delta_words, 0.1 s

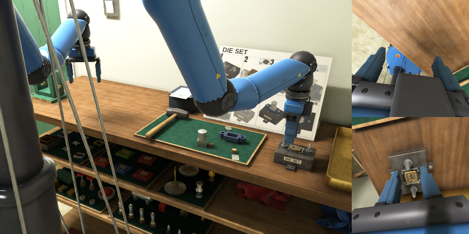R 351 465 891, 0 100 0, 48 0 88, 38. L -351 389 1218, 0 100 0, 99 0 10, 94. Base. Camera 549, 0 41 91, 100 0 0

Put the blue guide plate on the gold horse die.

R left 45 up 15 away 30 tipaway 0 open 20 L left 1 tipaway 0 B500500500
